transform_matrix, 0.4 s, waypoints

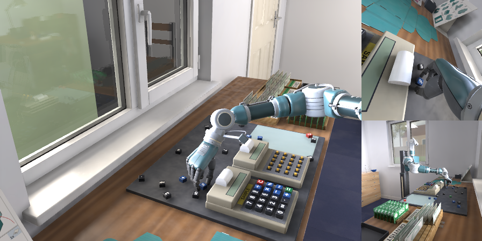R 583 -123 779, 0 -1 -100, 32 95 -1, 17, tips 15 24 125, 15 69 125, 6 44 74, -10 40 66, -21 39 60. Base. Camera 224 684 1413, 43 -80 -42, -88 -47 -1
matrix: -0.948 0.318 -0.004 0.583 0.318 0.948 -0.005 -0.123 0.002 -0.006 -1.000 0.779; gripper: 0.017; thumb: 0.015 0.024 0.125; index: 0.015 0.069 0.125; middle: 0.006 0.044 0.074; ring: -0.010 0.040 0.066; little: -0.021 0.039 0.060
base: 0.000 0.000 0.000

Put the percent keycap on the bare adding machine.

matrix: -0.950 0.312 -0.007 0.584 0.312 0.950 0.002 -0.122 0.007 0.000 -1.000 0.781; index: 0.015 0.070 0.125; middle: 0.006 0.044 0.073
